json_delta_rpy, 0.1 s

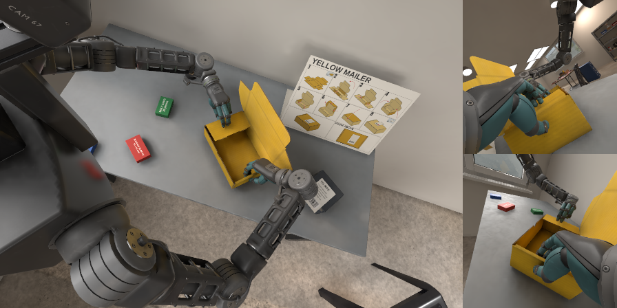R 451 -253 55, -28 10 -96, 11 99 7, 3, tips 18 41 122, 25 61 124, 6 58 123, -10 44 55. L 501 -14 75, -14 -66 -74, 15 72 -68, 39, tips 15 -23 123, 23 -77 125, 6 -78 124, -10 -40 64. Base. Camera 163 -304 913, 31 18 -93, 77 -62 14

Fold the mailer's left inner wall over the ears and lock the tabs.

{"right": {"grip": 0.00}, "left": {"position": {"x": -0.1, "y": -1.9, "z": -2.5}, "rotation": {"roll": 4.0, "pitch": -1.0, "yaw": 0.0}, "grip": 0.15, "thumb": {"thumb_x": -0.5, "thumb_y": 3.2, "thumb_z": 1.0}, "ring": {"ring_x": 0.0, "ring_y": 0.0, "ring_z": -1.3}}}
